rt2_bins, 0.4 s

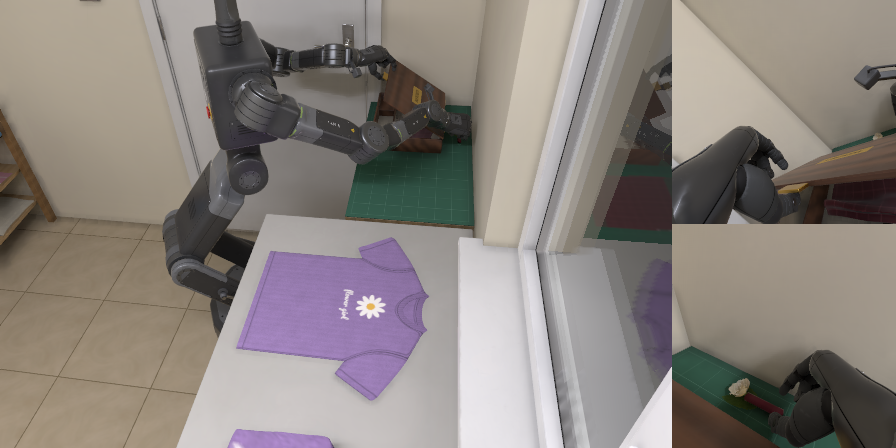R 710 -7 47, 28 43 -86, 93 -32 15, 13, tips 15 27 124, 15 66 125, 7 43 74, -10 40 66, -21 39 59. L 526 189 211, 54 16 -83, -83 -4 -55, 17, tips 15 -24 124, 15 -69 126, 6 -44 74, -10 -40 66, -21 -39 59. Base. Camera -132 -1427 1102, 19 71 -67, 95 -30 -5

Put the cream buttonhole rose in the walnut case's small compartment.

0 133 130 108 129 128 128 222 128 128 128 128 128 128 128 128 128 128 128 128 128 128 128 128 128 128 128 128 128 214 128 128 128 128 128 128 128 128 128 128 128 128 128 128 128 128 128 128
